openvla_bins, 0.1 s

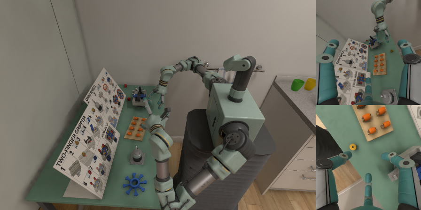R -14 -9 1295, -31 87 39, -46 -49 74, 74, tips 0 -52 147, 38 21 147, -35 20 146. L -31 41 893, -18 -42 89, 98 4 21, 142, tips 0 82 147, 71 -41 147, -71 -41 147. Base. Camera 1711, 3 -78 -62

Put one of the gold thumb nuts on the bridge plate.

133 136 122 129 111 126 97 128 132 128 126 127 128 130 127 128 128 128 128 128 128 128 255 128 128 128 128 128 128 128 128 128 128 128 128
